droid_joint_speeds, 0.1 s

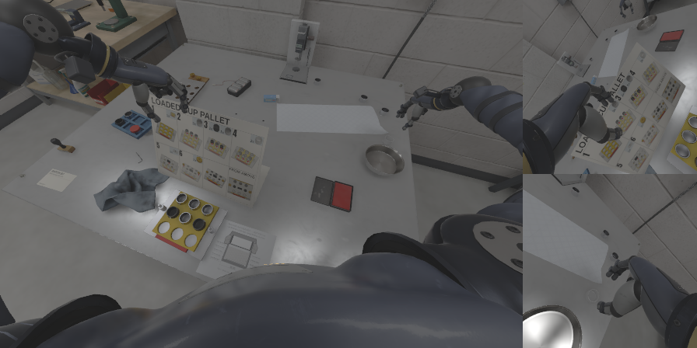R joints 62 78 -72 63 86 -43 6, 537 -670 872, -1 1 -100, 94 -35 -1, 54, tips 15 12 125, 23 81 126, 7 82 125, -10 40 66, -21 40 59. L joints 94 52 -80 102 104 -66 -14, 525 149 1053, 0 0 -100, -43 90 0, 54, tips 15 -12 125, 24 -81 126, 6 -82 126, -10 -40 66, -21 -39 60. Torso joints 661. Base. Camera 117 -13 1357, 51 -10 -86, -19 -98 0

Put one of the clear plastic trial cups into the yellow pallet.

[-0.34, -0.30, 0.01, -0.54, 0.33, 0.36, -0.27, 0.44, 0.000, 0.000, 0.000, 0.000, 0.000, 0.000, 0.000, 0.000, 0.000, 0.000, 0.000, 0.000, 0.000, 0.000, 0.000, 0.00, 0.00, 0.00, 0.00, 0.00, 0.00, 0.00, 0.43, 0.000, 0.000, 0.000, 0.000, 0.000, 0.000, 0.000, 0.000, 0.000, 0.000, 0.000, 0.000, 0.000, 0.000, 0.000, 0.000, 0.000, 0.000, 0.00]
